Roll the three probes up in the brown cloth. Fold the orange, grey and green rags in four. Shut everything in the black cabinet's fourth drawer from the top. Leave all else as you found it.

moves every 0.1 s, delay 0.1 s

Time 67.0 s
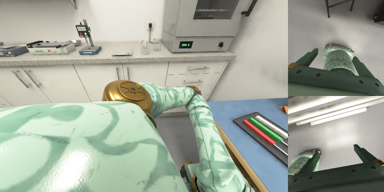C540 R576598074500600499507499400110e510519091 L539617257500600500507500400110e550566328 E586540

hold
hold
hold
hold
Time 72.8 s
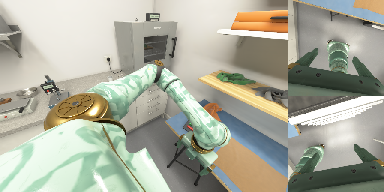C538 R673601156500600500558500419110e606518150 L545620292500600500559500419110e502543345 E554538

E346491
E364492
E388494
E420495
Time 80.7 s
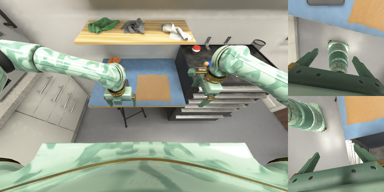C558 R569602313500600500501500600110e625558268 L473612306500600500600500500110e404535301 E500558

B530498500
B529497500
B529497500
B528498499
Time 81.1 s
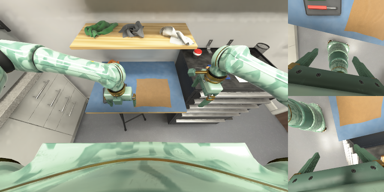C558 R569602314500600500501500600110e625558268 L473612306500600500600500500110e404535301 E500558

L500500500 B525498499
B523498500
B520498500
B517499500
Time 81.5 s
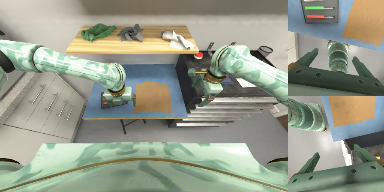C558 R568602313500600500501500600110e625558268 L473612306500600500600500500110e404535301 E500558

B514499500
B510499500
B507499500
hold
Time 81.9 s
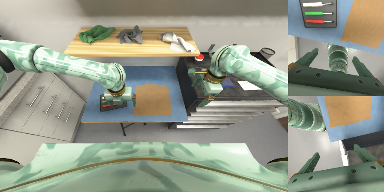C558 R568602313500600500501500600110e625558269 L473612306500600500600500500110e404535302 E500558

hold
hold
hold
R500505500e502497502 L500505500e502500502
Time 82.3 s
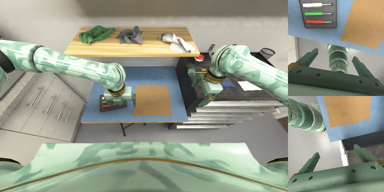C558 R568602314500600500501500600110e625558270 L473612306500600500600500500110e404535303 E500558

R500513500e504498503 L500513500e503503504
R500520500e505504504 L500520500e504509505
R500523500e504510504 L500523500e504512506
R500522500e504512504 L500522500e504513506
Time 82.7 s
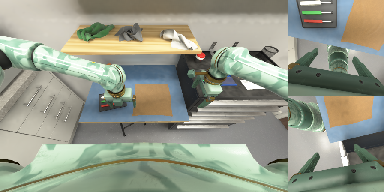C558 R568603312500600500501500600110e626552269 L472613305500600500600500500110e405531302 E500558

R501517499e503511503 L500517500e504509505
R501508499e502504502 L500508499e504500503
R500501499 Le502496501
hold
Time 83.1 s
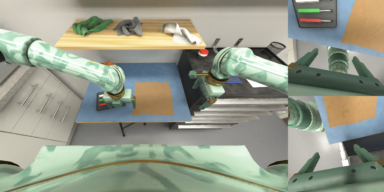C558 R568602310500600500501500600110e627549268 L473612303500600500600500500110e407527303 E500558

hold
hold
L497501502500503500497
L494503503500507500491
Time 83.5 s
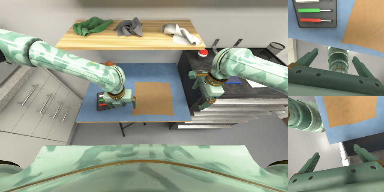C558 R569602310500600500501500600110e627549269 L472613303500600500600500500110e407527303 E500558

L490504504500511500500
L488505505500514500493
L487506507500515500500
L486507508500516500494
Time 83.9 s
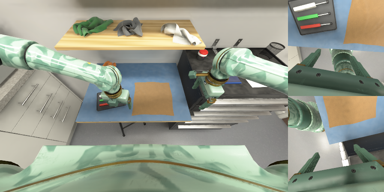C558 R568602311500600500501500600110e627549269 L468615305500600500598500483094e404529301 E500558

L486506507500515500500
L487506506500515500493
L487506507500515500500
L487506507500516500494
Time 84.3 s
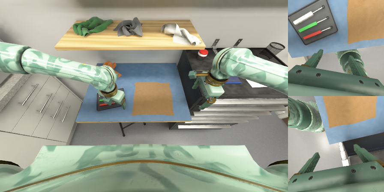C558 R569602311500600500501500600110e627549269 L463617309500600500592500461081e398532298 E500558

L487506507501515500500
L487506507501515500494
L486506507500516500500
L487506506500515500493
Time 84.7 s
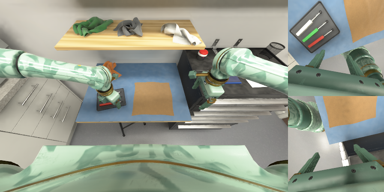C558 R569602311500600500501500600110e627549269 L457620312500600500580500441069e394535296 E500558

L487506507500515500500
L487505507500515501494
L486506507500516501500
L486506506500516500494
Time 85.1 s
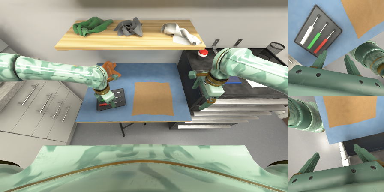C558 R569602311500600500501500600110e627549269 L451623315500600500565500424056e391537293 E500558

L487506506500515500500
L487506507501515500493
L487506507501515500500
L487506507500515500494
